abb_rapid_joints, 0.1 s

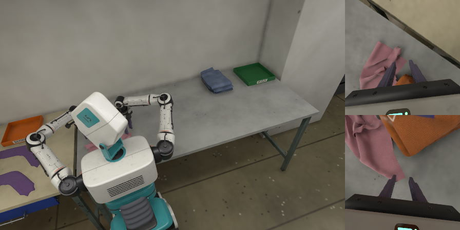R joints 110 27 -106 90 -72 84 15, 488 -116 843, 0 0 -100, 70 -71 0, 46. L joints 113 26 -115 79 113 -81 -9, 535 157 844, 0 0 -100, 82 57 0, 47. Torso joints 212. Base. Camera -654 -53 1936, 70 -25 -67, -40 -91 -8
T_ROB_R: MoveAbsJ [109.6,27.0,-105.5,89.9,-72.5,83.9,15.2], vmax, fine, tool0;
T_ROB_R: g_MoveTo 46.0;
T_ROB_L: MoveAbsJ [113.2,25.8,-114.8,79.0,113.1,-81.0,-8.7], vmax, fine, tool0;
T_ROB_L: g_MoveTo 47.2;
Set_torso [212.2];
Set_base [0.0,0.0,0.0];

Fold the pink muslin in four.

T_ROB_R: MoveAbsJ [109.1,26.8,-105.7,89.8,-72.8,83.5,15.3], vmax, fine, tool0;
T_ROB_L: MoveAbsJ [112.7,25.8,-114.9,79.1,112.8,-80.5,-8.5], vmax, fine, tool0;
T_ROB_L: g_MoveTo 44.2;
